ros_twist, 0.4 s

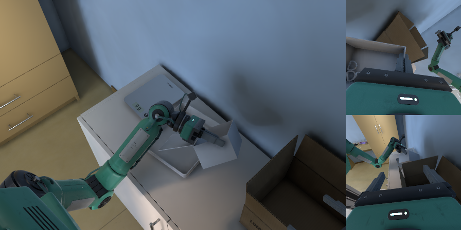R 575 -226 1161, 8 95 -30, 100 -8 1, 110. L 622 106 1032, 39 -90 -20, -66 -42 62, 2. Camera 176 -269 1987, 34 47 -81, 76 -65 -5

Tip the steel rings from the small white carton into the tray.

right_twist: {linear: {x: 0.000, y: 0.000, z: 0.000}, angular: {x: 0.00, y: 0.00, z: 0.00}}
right_gripper: {position: 0.110}
left_twist: {linear: {x: 0.000, y: 0.113, z: 0.032}, angular: {x: -0.47, y: 0.31, z: 0.44}}
left_gripper: {position: 0.001}
